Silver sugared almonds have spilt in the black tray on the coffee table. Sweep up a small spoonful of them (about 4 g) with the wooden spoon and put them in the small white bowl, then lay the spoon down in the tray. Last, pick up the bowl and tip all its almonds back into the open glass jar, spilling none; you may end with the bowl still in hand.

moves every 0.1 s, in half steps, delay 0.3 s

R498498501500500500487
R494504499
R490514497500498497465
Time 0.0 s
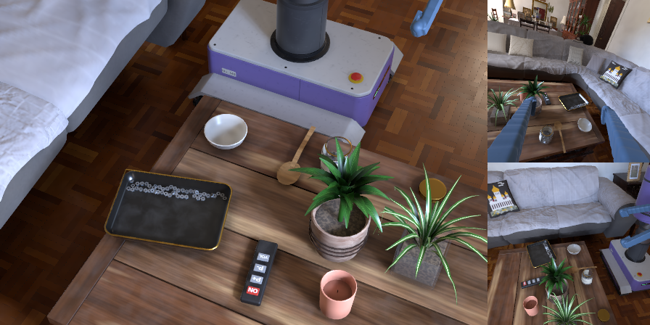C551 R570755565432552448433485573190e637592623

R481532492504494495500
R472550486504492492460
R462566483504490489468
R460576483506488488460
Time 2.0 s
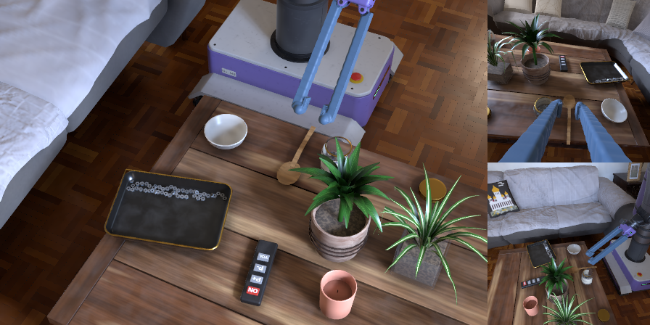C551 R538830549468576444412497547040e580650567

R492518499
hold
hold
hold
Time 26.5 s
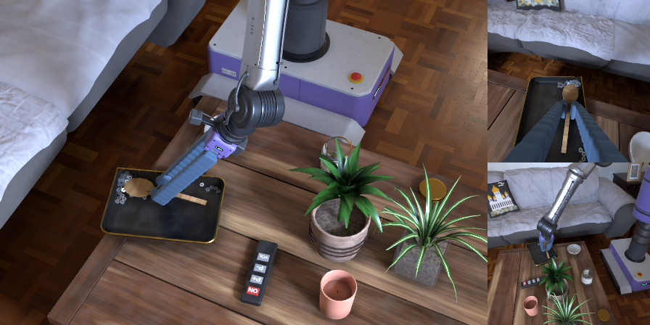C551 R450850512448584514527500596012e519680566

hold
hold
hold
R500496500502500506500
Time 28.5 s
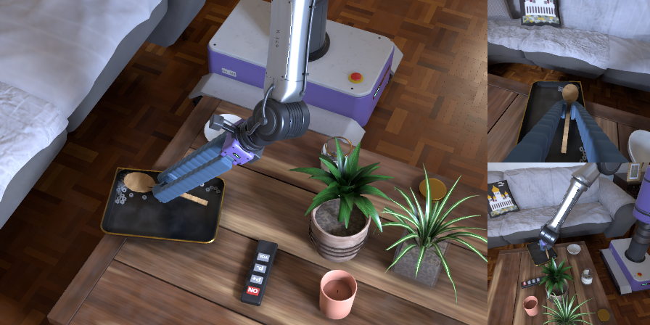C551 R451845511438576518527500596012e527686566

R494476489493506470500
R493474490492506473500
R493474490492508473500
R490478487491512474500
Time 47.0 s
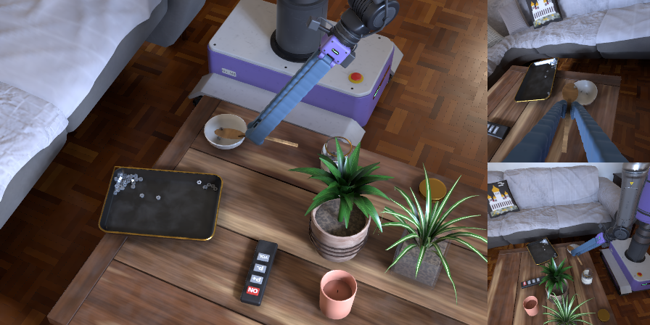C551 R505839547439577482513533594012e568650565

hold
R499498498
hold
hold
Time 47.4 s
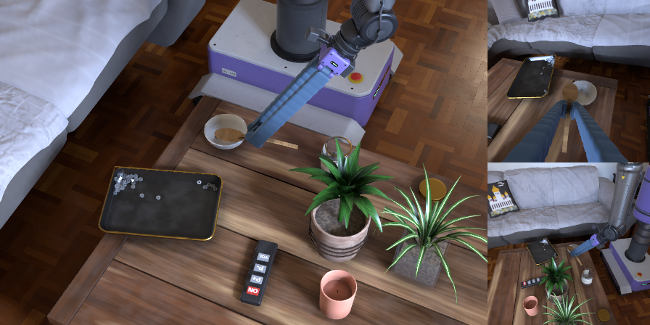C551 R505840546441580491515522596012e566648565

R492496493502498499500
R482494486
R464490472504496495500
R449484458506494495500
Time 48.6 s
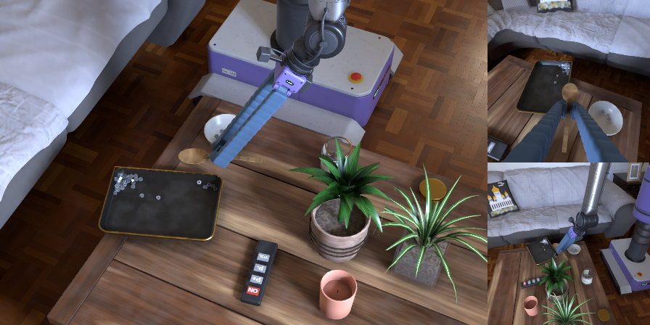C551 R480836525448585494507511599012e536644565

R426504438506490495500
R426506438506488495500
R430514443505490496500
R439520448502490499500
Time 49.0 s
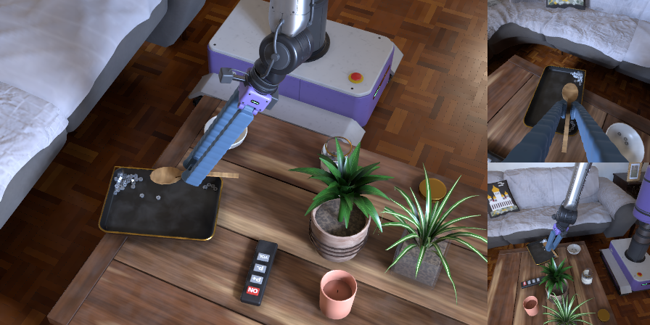C551 R466836513451587496502506600012e525648566

R457530462500492503500
R473536478498494507500
R487538490497496510500
R498536497497498510500
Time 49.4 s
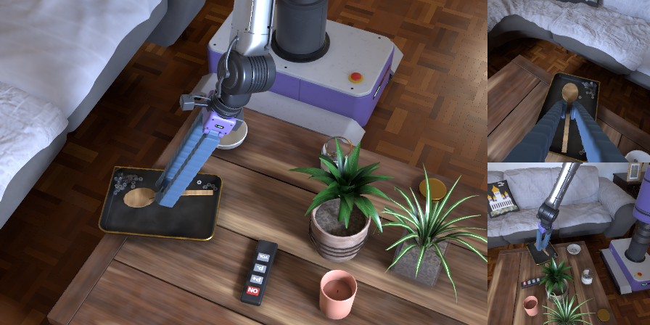C551 R451840500455589498496500600012e513664567

R501530502497500510500
R500520500499500508500
R502512499
R502508499500500503500
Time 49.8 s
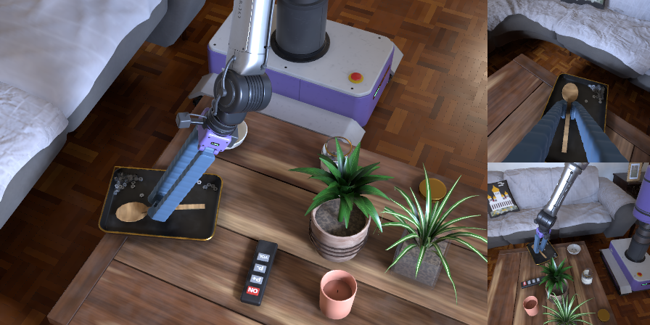C551 R448849498451587497494500600012e516674567

hold
hold
R500502503500500500518
hold
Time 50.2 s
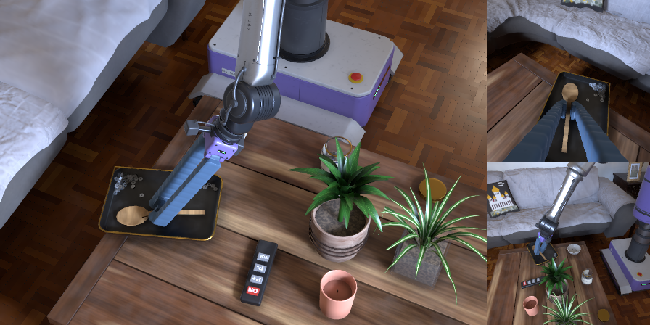C551 R449851498448585497494500600012e518677567

hold
R500502500
hold
hold
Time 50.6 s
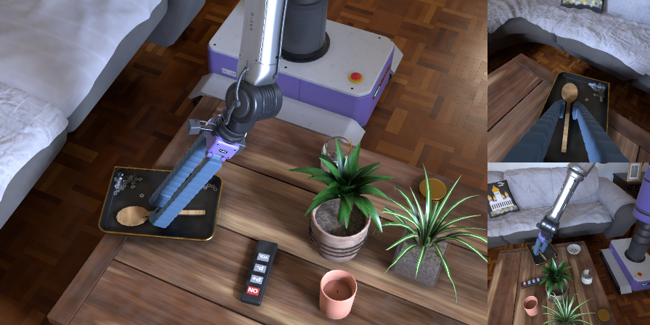C551 R449851498447585496494500600029e518677567

hold
R500494500
R500482500
R501464502
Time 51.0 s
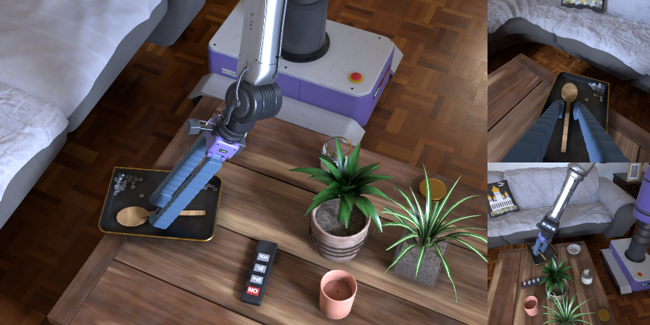C551 R449851498447585496494500600029e518677567

R505450506502500499503
R513446518504500502500
R526446531505500504500
R540454547506500505500
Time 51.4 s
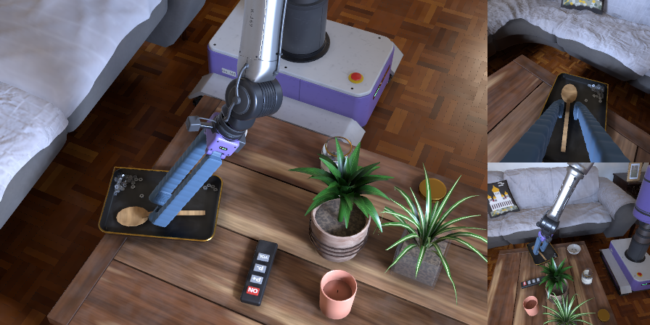C551 R449848498447585496494501600030e518673566

R550464557509500506500
R556476565512500509500
R559480569512502509503
R560484570513502508500
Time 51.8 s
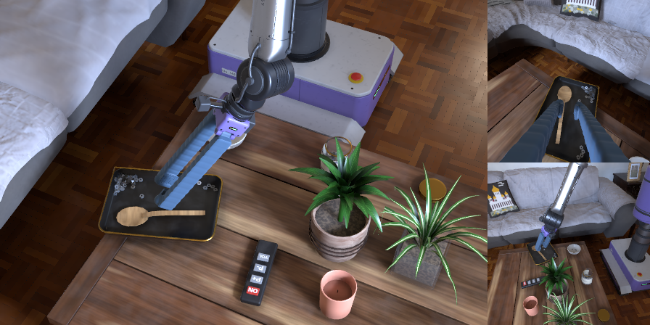C551 R456836506445584498493498600033e525656565

R559490569513500508500
R560496570513500508500
R560498570512502509500
R559502569512502509500
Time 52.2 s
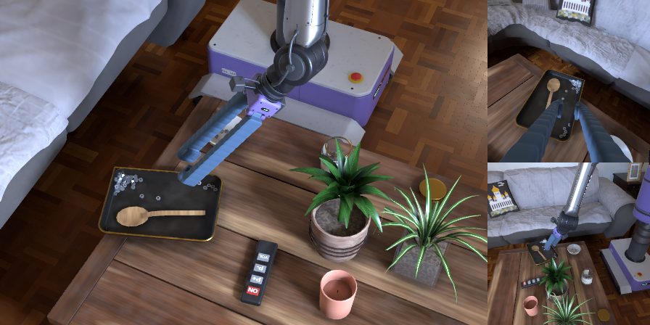C551 R469833520440580502492491599036e537651564

R559508569510502507500
R551510562510500507500
R544508552509500506500
R532506536508502504500
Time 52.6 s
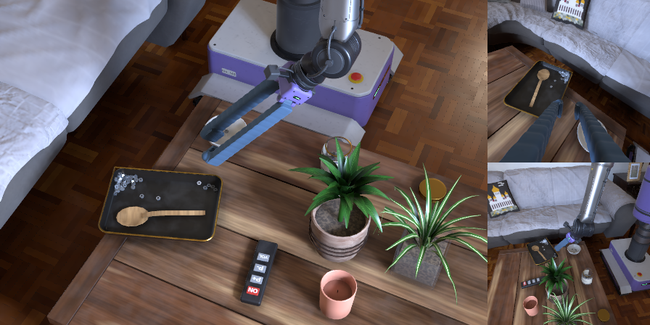C551 R482834535435576507492484598036e551653564

R518504524
R507502512
hold
hold
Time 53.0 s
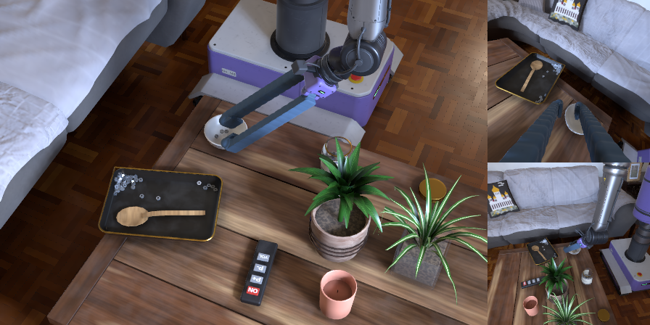C551 R491836545432572511493479597036e560656564

hold
R497506500
R495516496
R492528496
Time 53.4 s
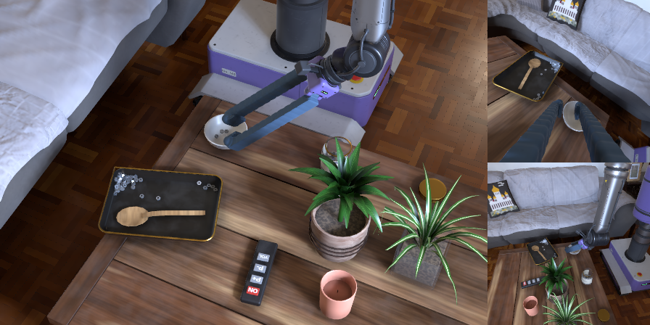C551 R491836546432572512493478597036e560656564

R490534497
R489536498
R492528499
R493524500
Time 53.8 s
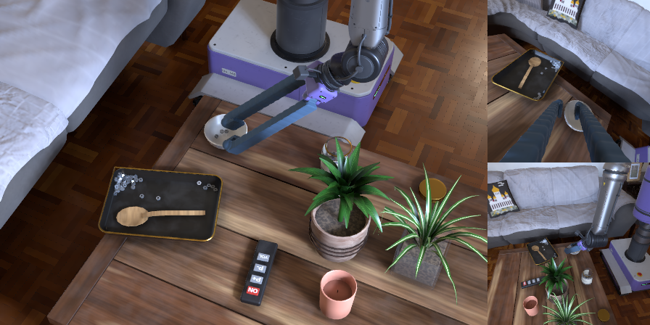C551 R490841545432572512494477597036e558662563

R493520500
R494516502
R496510501
hold
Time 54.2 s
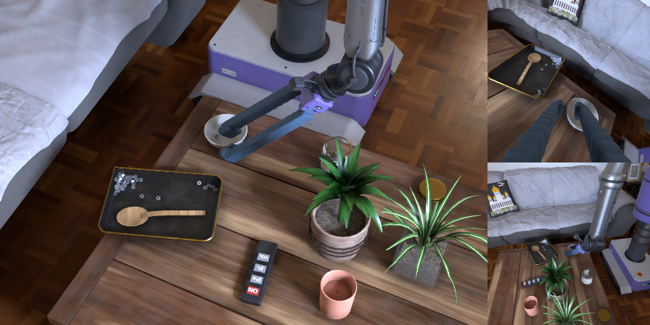C551 R488847545432572512494477597036e557668563

R500498500
hold
hold
R500498500500500500464
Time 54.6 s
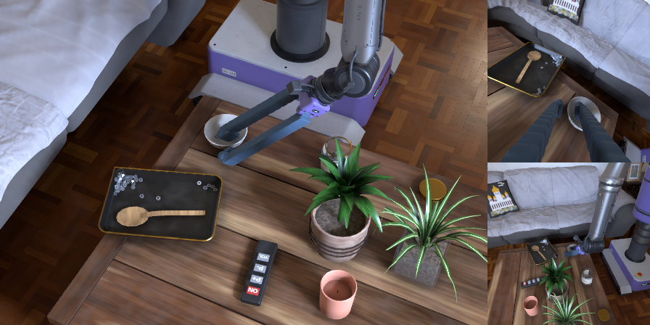C551 R487850545432573512493478597036e556670563

hold
hold
hold
hold
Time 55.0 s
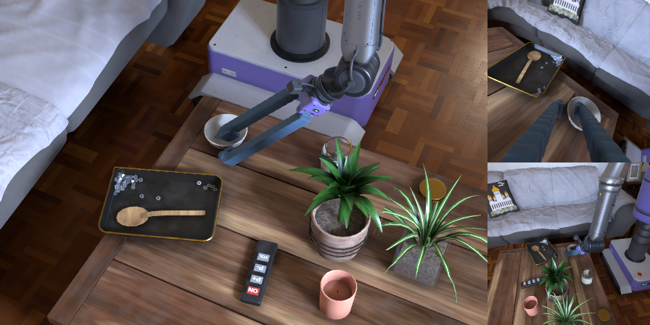C551 R487850545432573512493478597018e557670563

hold
hold
R497490500
R498482501
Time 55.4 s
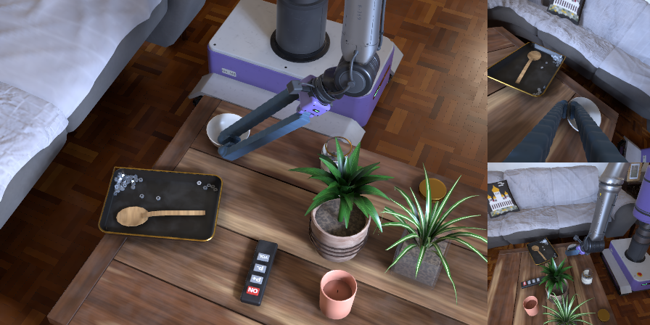C551 R487850545432573512493478597006e557670563

R500468500
R504458499503498500500
R518450494503496500500
R530450490503494500500
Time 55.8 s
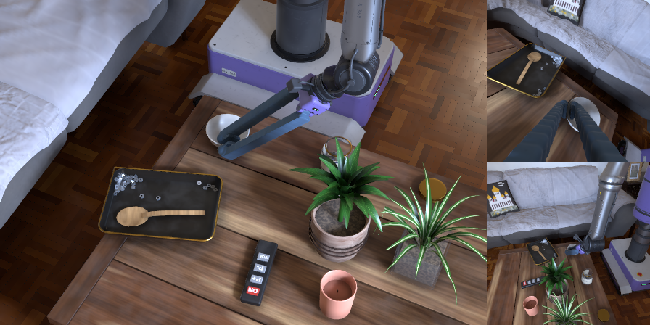C551 R487847545432573511493478597006e556666563

R548456481501490502500
R565466477501486502500
R576468471501482502500
R578470471502480499500
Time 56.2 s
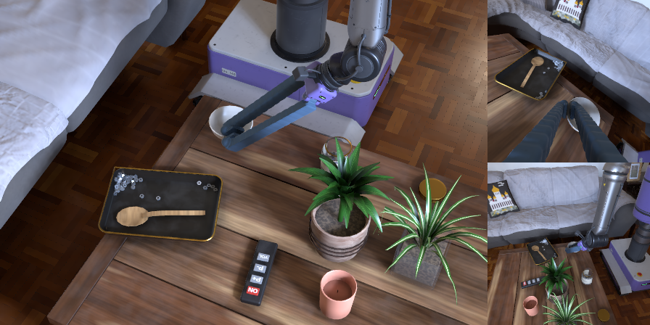C551 R491839544432573509489478597006e560658563

R578472471502480499500
R580470470502482499500
R580472470500482500500
R580472470500480500500
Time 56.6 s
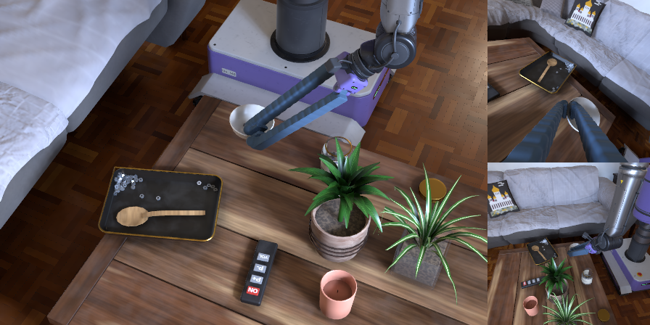C551 R507832538431572500477478595006e574652566

R580474470500480497500
R580480470502480499500
R580486470502480499500
R580490470500480500500
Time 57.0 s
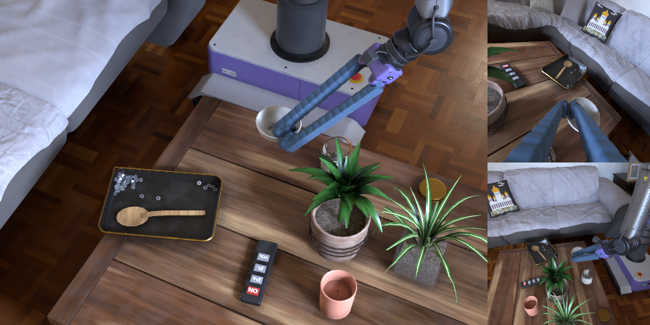C551 R524826532431572490463478590006e588647570

R580494470499480498500
R580496470499480498500
R580496470502480499500
R580498470502480499500
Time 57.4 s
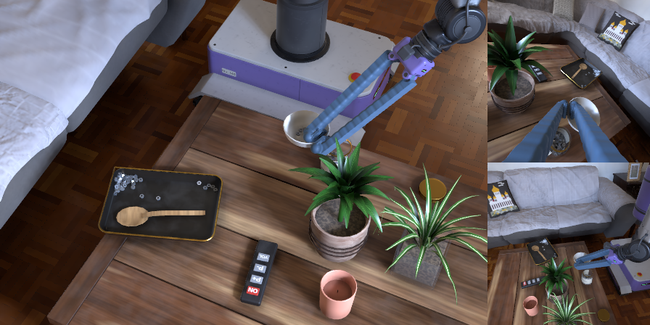C551 R544823525434572479449477583006e603644575

R580498470500478497500
R578496471499478498500
R571496475499482498500
R560496477499484498500
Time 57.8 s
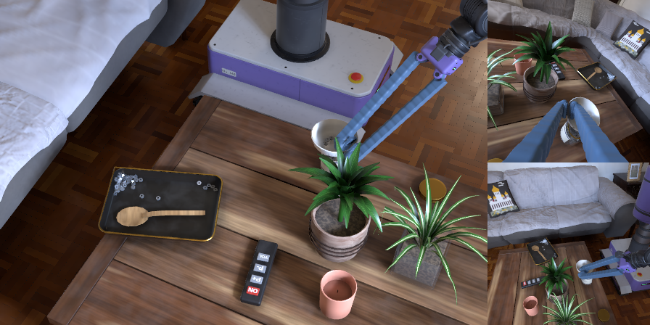C551 R562824518438572470437477574006e613645580

R542496483500488500500
R527496490500492500500
R512498496
hold
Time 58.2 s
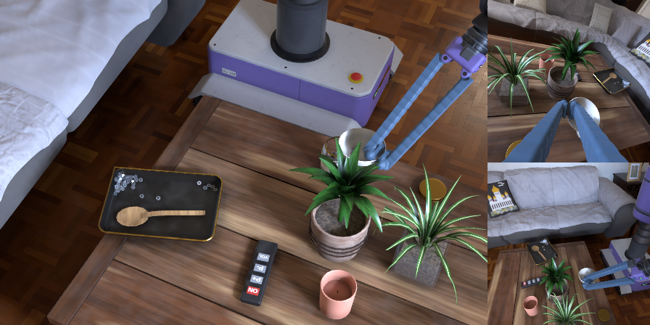C551 R576823513442572462428477566006e620645583

R498496501
hold
hold
hold
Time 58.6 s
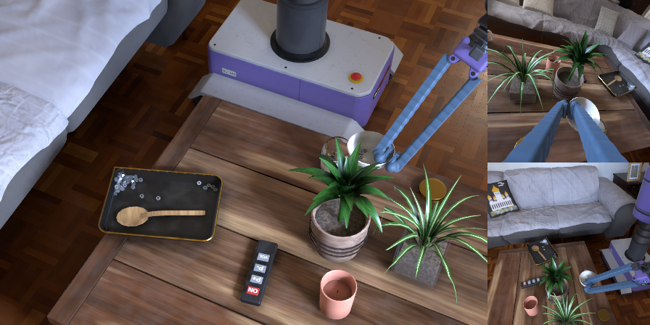C551 R579824512443572460426477564006e620645584

R497494500499502496500
R494490499497504490500
R492484496494506482500
R488478494492510479500
